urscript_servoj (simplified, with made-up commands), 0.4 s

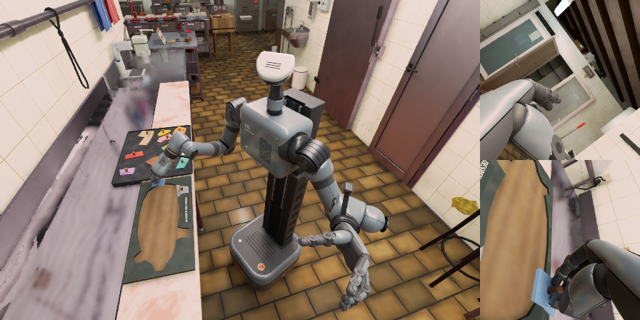R joints -2 21 -10 135 4 -81 -20, 508 -278 104, 30 -42 -86, 86 50 5, 7, tips 17 35 123, 25 59 124, 6 57 124, -14 42 56. L joints -16 24 66 137 -129 43 -93, 396 504 436, 97 -18 17, -16 -98 -12, 96, tips 17 13 122, 29 -106 123, 6 -107 125, -18 -107 121. Torso joints 710. Base. Camera 638 558 874, -45 -60 -66, -80 60 -1
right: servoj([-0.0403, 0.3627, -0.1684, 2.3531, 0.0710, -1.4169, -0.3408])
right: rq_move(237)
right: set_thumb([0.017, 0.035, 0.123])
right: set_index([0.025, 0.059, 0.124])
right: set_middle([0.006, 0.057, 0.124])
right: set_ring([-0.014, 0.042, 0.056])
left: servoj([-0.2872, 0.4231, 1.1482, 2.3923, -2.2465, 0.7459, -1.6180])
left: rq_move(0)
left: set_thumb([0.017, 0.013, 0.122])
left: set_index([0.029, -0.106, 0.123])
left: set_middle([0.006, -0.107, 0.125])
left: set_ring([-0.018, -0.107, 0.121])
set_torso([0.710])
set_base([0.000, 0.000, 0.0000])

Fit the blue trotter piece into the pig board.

right: servoj([0.0854, 0.2750, -0.4525, 2.2768, -0.1535, -1.4834, -0.1937])
right: rq_move(255)
right: set_thumb([0.018, 0.044, 0.120])
right: set_index([0.025, 0.054, 0.123])
right: set_middle([0.006, 0.053, 0.122])
right: set_ring([-0.013, 0.042, 0.056])
left: servoj([-0.2877, 0.4233, 1.1479, 2.3919, -2.2452, 0.7449, -1.6188])
